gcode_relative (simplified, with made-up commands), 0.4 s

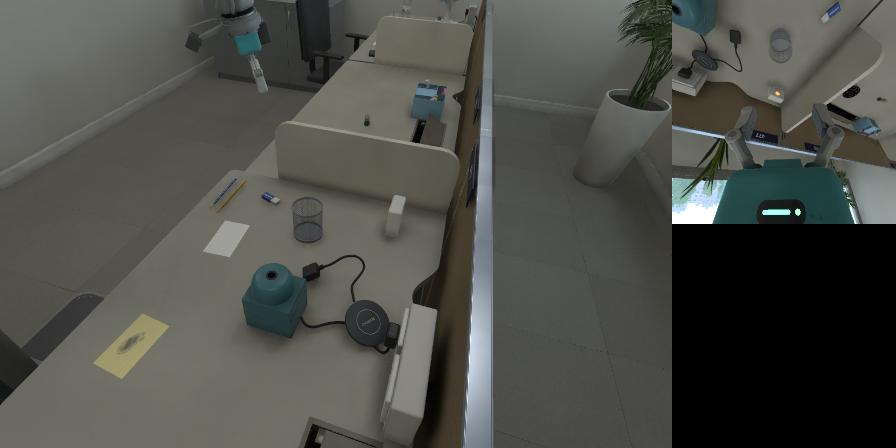R 328 -666 421, 12 -16 -98, 82 57 1, 61. Camera -314 -1021 697, 72 21 -67, 31 -95 3

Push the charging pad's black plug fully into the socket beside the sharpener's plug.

G91 G1 X-12.0 Y-22.2 Z4.7 A1.7 B-8.4 C-27.1 S60.8
